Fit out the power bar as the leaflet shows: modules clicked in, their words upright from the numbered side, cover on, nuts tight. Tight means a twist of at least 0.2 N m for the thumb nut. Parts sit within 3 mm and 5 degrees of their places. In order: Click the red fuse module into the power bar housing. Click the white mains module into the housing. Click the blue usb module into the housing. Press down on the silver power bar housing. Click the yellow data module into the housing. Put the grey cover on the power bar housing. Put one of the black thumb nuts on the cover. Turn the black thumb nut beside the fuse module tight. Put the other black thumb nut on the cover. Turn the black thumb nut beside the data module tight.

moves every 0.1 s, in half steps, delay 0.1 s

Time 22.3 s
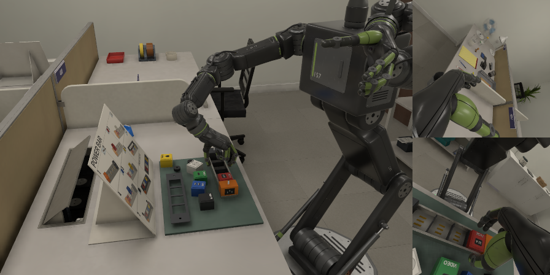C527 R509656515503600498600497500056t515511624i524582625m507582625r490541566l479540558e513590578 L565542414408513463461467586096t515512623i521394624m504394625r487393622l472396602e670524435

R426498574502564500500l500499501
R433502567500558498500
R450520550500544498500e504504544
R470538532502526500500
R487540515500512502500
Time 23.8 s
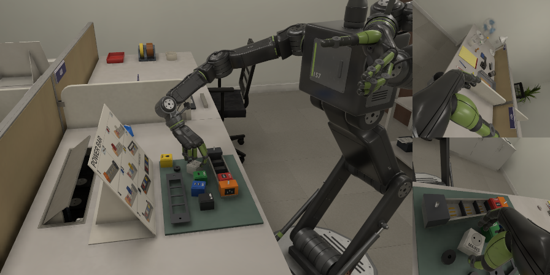C527 R489667534503600498582496443057t515511624i524583626m507583625r490540566l478539560e514595596 L565542415408513463460467586096t515512623i521394624m504394625r487393622l472396602e670525435

R502512502t500504500i500495500m500495500r500500499l501500500
R502502502500500500500t500498500i500495500
Rt501510498i500494499m500494499
Rt503533490i498485497m499486496r500500498l500500498
Rt505549479i498476493m499478491r500500497
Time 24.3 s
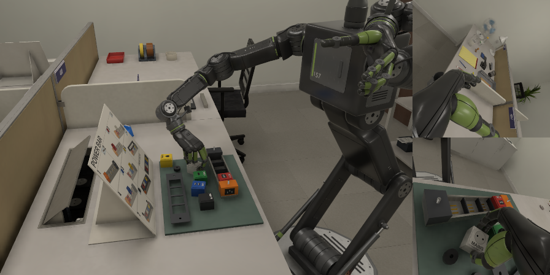C527 R489670534502600498583497444041t515519624i524575625m506576625r490540566l479539559e514597595 L565542415408513463460467586096t515512623i521394624m504394625r487393622l472396602e670525435

R500498502t505548479i498475493m499477491l501500497
Ri498473493m499475491r500500497l501501497
Rt505543482i497475494m499477492r500500497
R502496502t504537486i497480495m500481494l500500498
R500486502t503530491i498485497m500486496r500500497l500500498
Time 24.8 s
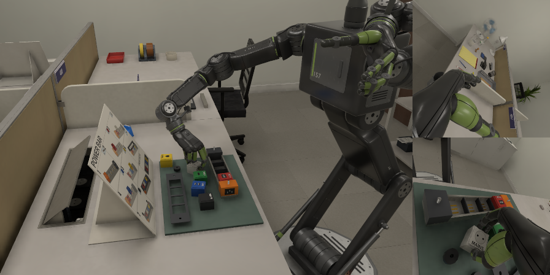C527 R489670534502600498583497444038t515521624i524575625m506575625r490540561l479540555e514597595 L565542415408513463460467586096t515512623i521394624m504394625r487393622l472396602e670525435

R500468500t502522495i499489498m500490498l500500498
R500444500t501514498i500493499m500494499r500501497l500501498
R504428500500504500500t501510498i500495499m500496499l500501498e491462524
R510430498500520500500t501508498i500497499m500497499r500501498e496462542
R518442495500540500500r500501499l500501499e503470560
